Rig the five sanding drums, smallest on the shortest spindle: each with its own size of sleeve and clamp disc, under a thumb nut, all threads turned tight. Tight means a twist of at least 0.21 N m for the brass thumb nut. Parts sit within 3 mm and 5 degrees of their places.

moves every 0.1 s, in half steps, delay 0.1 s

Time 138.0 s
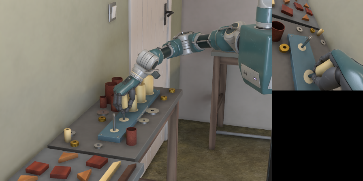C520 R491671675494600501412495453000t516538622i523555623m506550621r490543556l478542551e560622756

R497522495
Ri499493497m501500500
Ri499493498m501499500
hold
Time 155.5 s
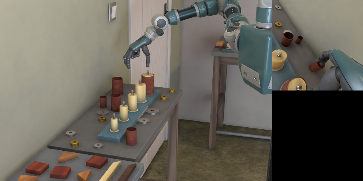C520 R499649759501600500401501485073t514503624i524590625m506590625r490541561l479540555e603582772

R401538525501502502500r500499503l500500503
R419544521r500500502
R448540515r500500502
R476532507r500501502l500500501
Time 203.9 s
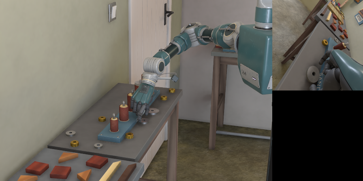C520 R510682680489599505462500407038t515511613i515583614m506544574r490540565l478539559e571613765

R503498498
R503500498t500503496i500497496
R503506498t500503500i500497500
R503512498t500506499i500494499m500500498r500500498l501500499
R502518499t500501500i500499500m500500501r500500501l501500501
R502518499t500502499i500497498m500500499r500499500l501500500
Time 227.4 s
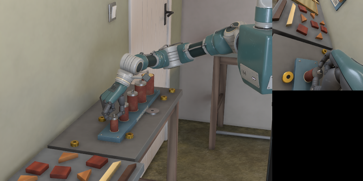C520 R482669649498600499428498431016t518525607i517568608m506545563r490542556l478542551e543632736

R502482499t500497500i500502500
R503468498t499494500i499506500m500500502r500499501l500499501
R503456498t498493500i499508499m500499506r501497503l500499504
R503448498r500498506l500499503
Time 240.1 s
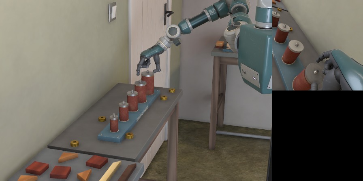C520 R516655755485598491405483473039t516514608i522592626m506544574r490540565l478539560e620576769

R501452497
R501454497i499501500
R501466497
R501482497e501494497
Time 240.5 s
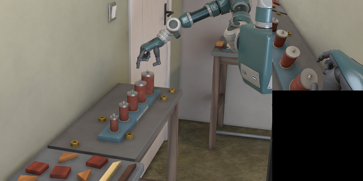C520 R516647755485598491405483473040t516514608i522593626m506544574r490540565l478539560e623573768

hold
hold
hold
Rt500500501i500501500m500500501
Rt501496508i501504500m499501512
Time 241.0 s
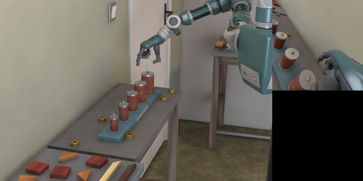C520 R516645755485598491405483473040t516514608i521593626m506544574r490540565l478539560e622572767

Rt502488514i501508500m498514535
Rt499479514i502510499m499537547r500500501
Rt497480508i502508498m501557537
R501498497t500487502m502544517
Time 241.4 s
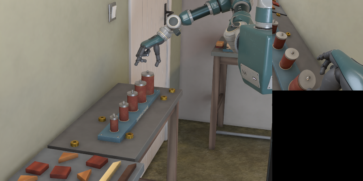C520 R516645755485598491405483473081t516494624i523604625m505576623r490540566l478539560e622572767

Rt500494499m502527502
Rt500497499m501512499
hold
Rm500504500
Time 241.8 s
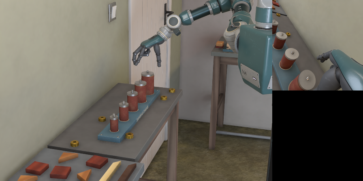C520 R516645755485598491405483473096t515488623i524602625m507605625r490540566l478539560e622572767

R501498497t500509501i500499500m500495500
R501490497t500515502i500493500m500489500
R504482500501500497500t500516501i500491500m500488500
R521478508502502496500t500513500m500488500
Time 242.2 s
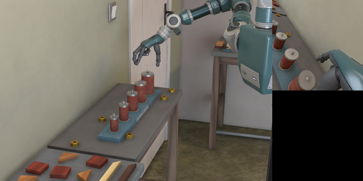C520 R516644755486599491405484473080t515501625i523595626m507596625r490540566l478539560e623571767

R541482517503502493500t500512500i500492499m500488500
R559496528505504492500t500507500i500490499m500488500
R565514531506504491500t500506500i500490500m500494500
R566530532506504491500i500495500m500495500
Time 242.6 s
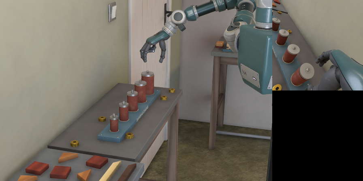C520 R527643761490599494404489475057t515512624i523584625m507583625r490540566l478539560e631569764

R563540530505504490500t499500500i500499500m500499500
R558548526504502491500t500510499i500495500m500494499r500500499l501500499e522504494
R551556523505502492500t500501500i500497500m500498500r500501500l501500500e517508497
R543562521506502494500t501509499i500495499m500495499r500500499l500500499e508516502
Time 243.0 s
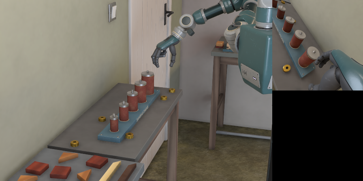C520 R539652767496600498403496477046t515518624i523579625m507578625r490540565l479539559e637570762

R539568518505502492500t500496501i501500500m500501501r500500501l500500501e504524507
R530572515504502495500t500497500i500501500e497526511
R522572510502502496500e488528514
R512562504
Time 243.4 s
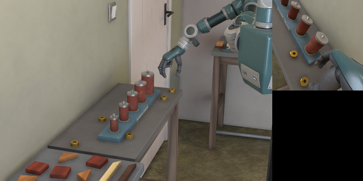C520 R546667771500600500402500478049t515515624i523579625m507579626r490540566l479539560e637574763

R505550501
R502534499
R502520499
R501508497
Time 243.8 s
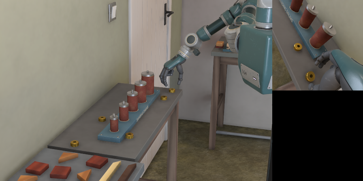C520 R547675772500600501402500478050t515514624i523579625m507579626r490540566l479539560e635578765

hold
hold
R499500498t500501500m500499499
R499508498t500505500i500495500m500494499
R499518498m500495500
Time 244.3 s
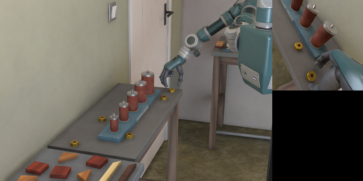C520 R547676772500600501402500478049t515515624i523579625m507579625r490540566l479539560e635579766

R498524497t500505500m500496500
R498524497t500504500i500495500m500496500
R501518497t500503500m500495500
R501512497t500503500i500495500
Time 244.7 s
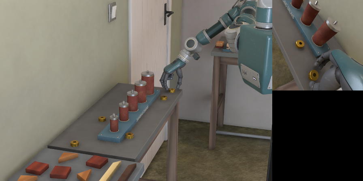C520 R547681771500600501402500478037t515521624i523573625m507573625r490540566l479539560e634581767

Rt500503500i500495500m500496500
Rt500504500m500495500
Ri500495500m500495500
Rt500504500i500495500m500495500
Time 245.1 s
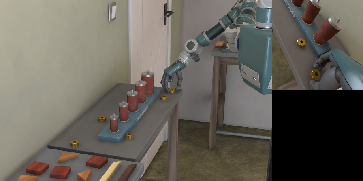C520 R547682771500600501402500478028t515524624i523567625m507567625r490540566l479539560e633582767

Rt500504500m499500500
Rt500499500i500495500m500501500
Rt500504499i500499499m500497499r500500499l500500499
R499500498t500509498i500496499m500494499r500500497l500500497
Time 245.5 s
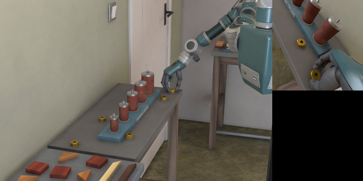C520 R547682771500600501402500478026t515524625i524564626m506566625r490540566l479539560e633582767

Rt501512497m500494498l501500497
Rt501509498m500496499r500500497
Rt501510498i499496499m500496498r500500497l501501497
Rm500495498
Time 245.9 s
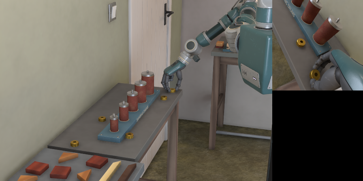C520 R547682772500600501402500478023t516526624i524564626m506565625r490540563l479539557e633582767

Rr500500497
Rr500500497l500500498
Ri499495498l500500498
Rt501511497r500501497l500500498
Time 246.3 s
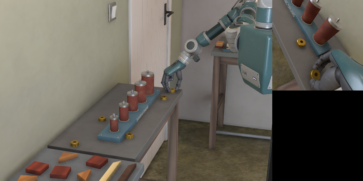C520 R547682772500600501402500478023t516526624i524563625m507565625r490540559l479540554e633582767

R499492498l500501498
R499480498
R495458496m499494498r500501499
R490432492500496500500t501512498l500501499
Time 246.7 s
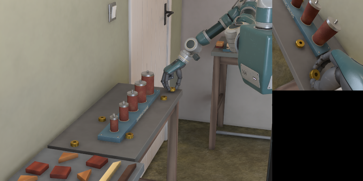C520 R546676771500600501402500478023t516526624i524564625m506565625r490541557l479541552e634580766

R479414485500492500500t501513497i499494498r499501499e503464489
R465406477500486500500r499501499
R449412470500480500500r499501499
R439418464500476500500m500493498r500501499
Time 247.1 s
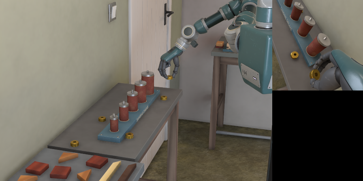C520 R540660768500600501405500469022t516527624i523563625m506564625r490542556l478542551e634573764

R430428461500474500500
R425436457500470500500
R422452456500470500500
R425468457500470500500
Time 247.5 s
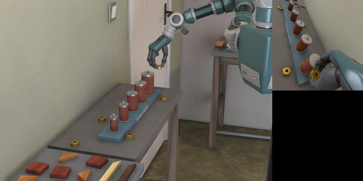C520 R525647759500600501413500451022t516526624i523563625m506564625r490543556l478542551e623575768

R441488463500476500500
R465506477500486500500
R486512488
hold
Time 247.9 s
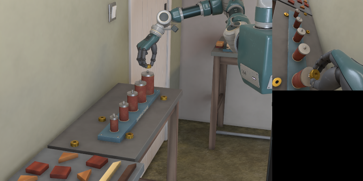C520 R516647754501600501419501441022t516526624i523563625m506564626r490543556l478542551e614579771

R502500499499500503500
hold
R502498499500500500500
hold
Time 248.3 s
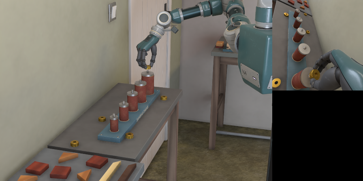C520 R516647754500600500419500441022t516526624i523563625m506564625r490543556l478542551e614579771

hold
R501502497503500501500
R501506495508500505500
R503508493508500505500
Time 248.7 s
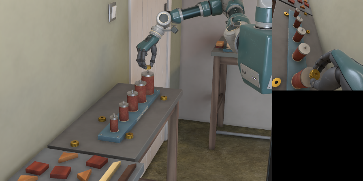C520 R516648754499600502419501441022t516526624i523563625m506564626r490543556l478542551e614579771

R503508493
R502508496501500502500
R501508497
R502508499
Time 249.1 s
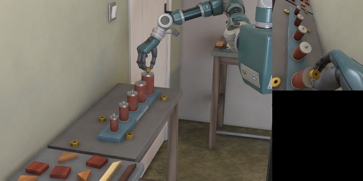C520 R516650754497600504419500441022t516526624i523563625m506564625r490543556l478542551e615578770

R501508497t500513497m500493497r500501500
R501506497
hold
hold
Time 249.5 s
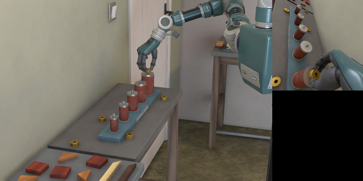C520 R516651754497600504419500441022t515526624i523563625m506564625r490543556l478542551e614579771

R513500506495500496500t500507499i500497500m500497499
R524500516491500494500t501500500i500501500m500499500
R515500528t500498500m500499500
R501502537t500495500i499498499m500498499
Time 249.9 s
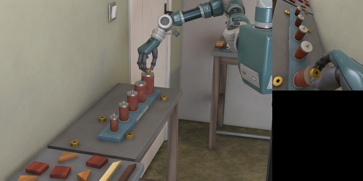C520 R517651755500600500419500441028t516528624i525570626m506570627r490543556l478542551e615580771

R501502544t500495500i499496498m500497498
R511502542t500496500i498493498m500501499
R530502531t500492500i498495498m500509500r500498503l501498502
R546500514t500494500r500499503l501498503
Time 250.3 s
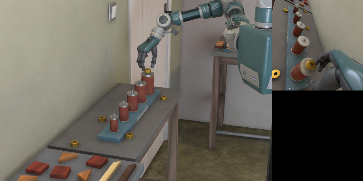C520 R518651764500600500419500442037t515522624i523578626m506569625r490543556l478541551e616581771

R550500491r500498506l501498506
R542498470r500499504l500499505e527484491
R530500461r500500502l500499503e518482491
R520500460i501502501m501501500r500500502l500500502
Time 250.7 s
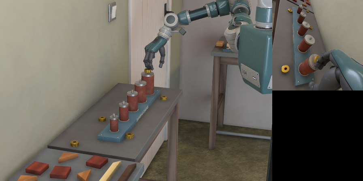C520 R527651761500600501419500442040t515518624i523573624m505572625r490541562l479539557e623577769

R506504452i501503501m502505501r500500502l500500502
R493504450
R472504461m501509502r500500502
R457504479m501510502r500500502
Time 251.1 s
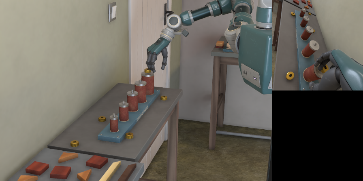C520 R526651752500600500419500441043t515517624i524575625m507575625r490541564l478539559e622575769

R460502508m500503500
R474500530m500499500r500499501
R479496538m499497500
R481498537
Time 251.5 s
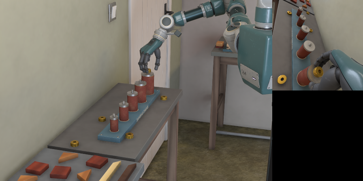C520 R519651756500600500419500441046t515517624i525577626m507579626r490540566l478539559e615579770

R490498538i499498500m499495499
R506500536m500498499
R528500527i498493499
R543500514i499491499m500501500
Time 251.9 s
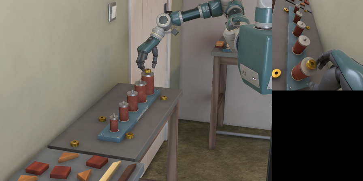C520 R519651764500600500419500442047t515517624i522583626m506575625r490540566l478539559e615580771

R550500493i500488499
R546500472i502488499
R538500454i503493499
R521500454i501501500
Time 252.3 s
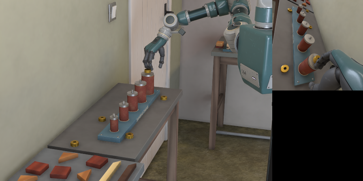C520 R527651761500600501418500442039t515517624i523570624m505573624r490540566l478539559e623577769

R508502451i501504501
R492504451i501505501m502507502
R472504461m502509503
R458504476i500502500m501510503
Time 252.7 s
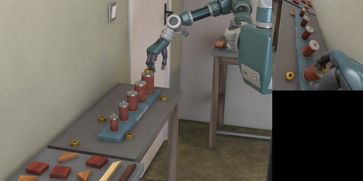C520 R525651752500600501419500441043t516517624i524575625m507576626r490540566l478539559e622576769

R459502506m500507502
R472500531m500501500
R480498540m499497499
R482498536
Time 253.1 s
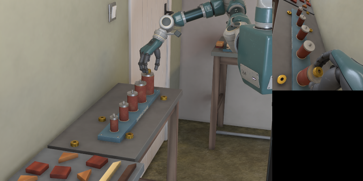C520 R518652757500600500419500441047t516517624i525580626m507578626r490540566l478539559e615579770

R489500537m499495499
R506500536i498494500m500498500
R528500527i498492500e517494497
R543498514i499491499
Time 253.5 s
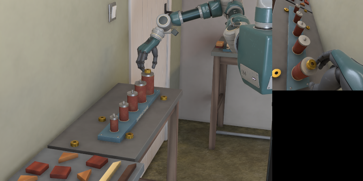C520 R518652763500600500419500441047t516517624i523583626m506575626r490540566l478539559e615580771

R549500492i500489499
R545500470i501490499
R536500455i502495500
R523500456i502501500
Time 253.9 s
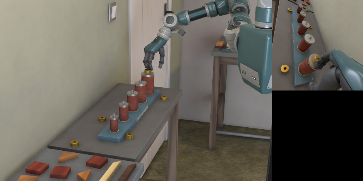C520 R527651761500600501419500442039t516517624i522571625m505572625r490540566l478539559e623577769

R508504451i502504500m501504500
R493504450m501507501
R473506460i500504501m501509502
R455504476m501510502
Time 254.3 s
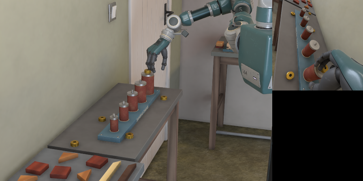C520 R526652752500600500419500441042t516517624i524575625m507574625r490540566l478539559e621575769

R447502497m500507501
R452500513m500502501
R472498512m500498500
R492498502m500496500
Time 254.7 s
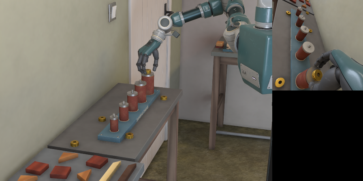C520 R516652754500600500419500441045t516517624i523576626m507579626r490540566l478539559e613578771

hold
hold
hold
hold
hold
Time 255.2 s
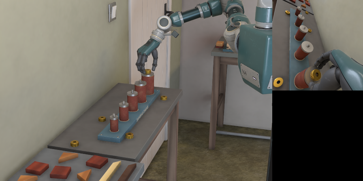C520 R517652754500600500419500441044t516517624i523576626m507576626r490540566l478539559e613578771

R502498499
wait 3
R514500508
R524500516
R511498526
R491498531
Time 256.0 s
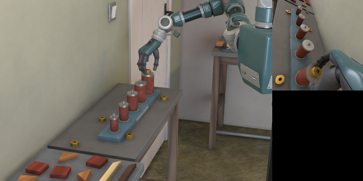C520 R519652756500600500419500441047t516517624i524578626m507580626r490540566l478539559e615578770

R492500537i500496499m499495498
R507500538i499493499m499498499
R526500528i499491499
R543498514i499488499
